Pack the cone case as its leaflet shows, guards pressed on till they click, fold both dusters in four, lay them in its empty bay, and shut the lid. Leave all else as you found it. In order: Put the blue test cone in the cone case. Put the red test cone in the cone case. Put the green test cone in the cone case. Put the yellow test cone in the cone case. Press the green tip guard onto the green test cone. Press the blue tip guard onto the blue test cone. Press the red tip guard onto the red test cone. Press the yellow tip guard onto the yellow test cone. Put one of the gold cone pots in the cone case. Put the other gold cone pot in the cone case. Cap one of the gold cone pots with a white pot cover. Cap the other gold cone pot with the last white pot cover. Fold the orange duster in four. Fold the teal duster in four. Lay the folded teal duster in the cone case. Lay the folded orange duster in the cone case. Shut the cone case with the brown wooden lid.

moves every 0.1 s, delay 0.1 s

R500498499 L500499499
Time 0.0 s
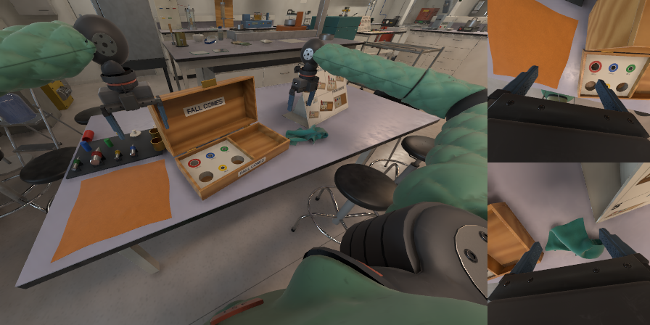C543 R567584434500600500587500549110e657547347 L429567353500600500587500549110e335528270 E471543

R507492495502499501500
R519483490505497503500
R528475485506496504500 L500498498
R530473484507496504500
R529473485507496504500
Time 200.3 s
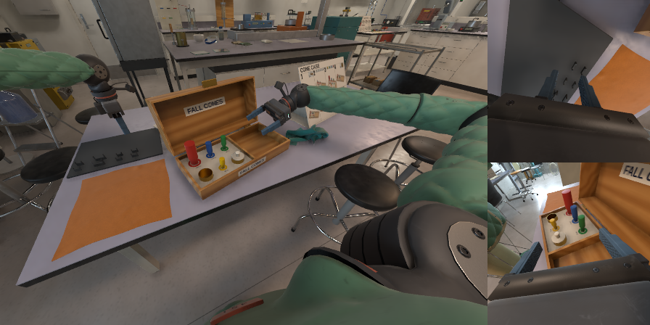C543 R512581388416536459456500590110e663552340 L380590396499600499564499423041e346510279 E471543

L498507549499500503500e537519550
L505508548498500504500e544520555
L514511546497500505500e550523557
L520512544497500506500e554525554
L523513543496500507500e561530555
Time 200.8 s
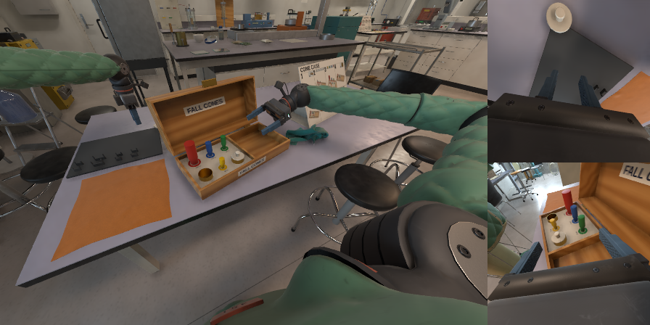C543 R512581388416536459456500590110e663552340 L381595420494600494564499423041e366518302 E471543

L523511542496500506500e566533553
L520510535497500505500
L516508526498500504500
L509503514499500503500
hold
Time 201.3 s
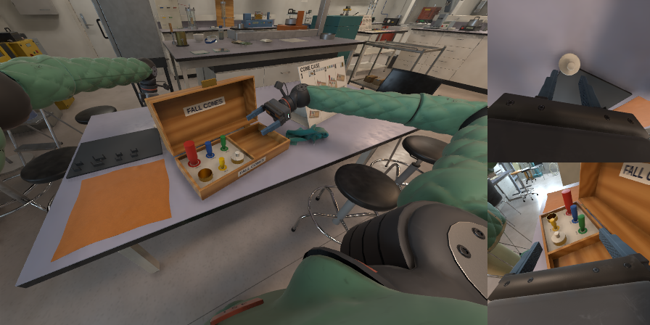C543 R512581387416536459456500590110e662552339 L390601438486598487564499423041e389529319 E471543

L500497499501500501500
hold
L501500498500501500497
L500506497500506501500
L500512496500512502500
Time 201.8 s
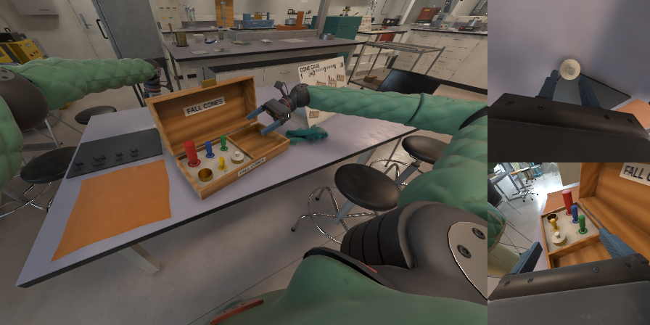C543 R512581388416536459456500590110e663552339 L391602439485598488563500422041e389529319 E471543

L500515494499515502496
L499515494499515502500e504511504
L499512495499510501500e507511505
L499508496
L498507498
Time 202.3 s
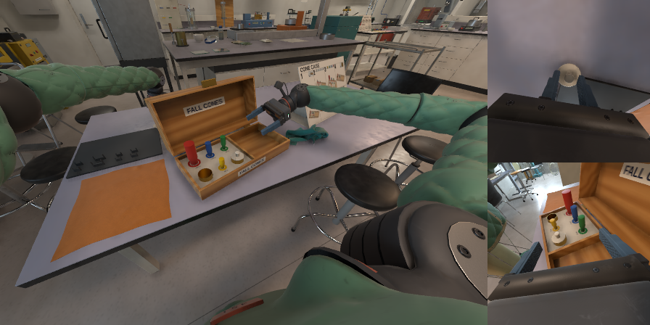C543 R512581388416536459456500590110e663552339 L391609437479597490545500411034e386530318 E471543

L498506498
L499504498
hold
hold
L499499498
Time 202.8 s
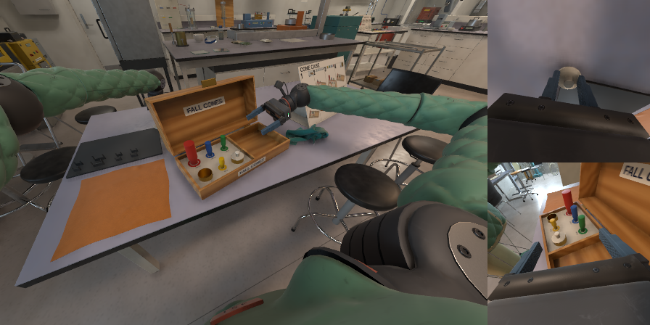C543 R512581388416536459456500590110e662552340 L390611437479597490545500411034e386531318 E471543

L498498497500500500488
hold
hold
hold
L500499498500500500493
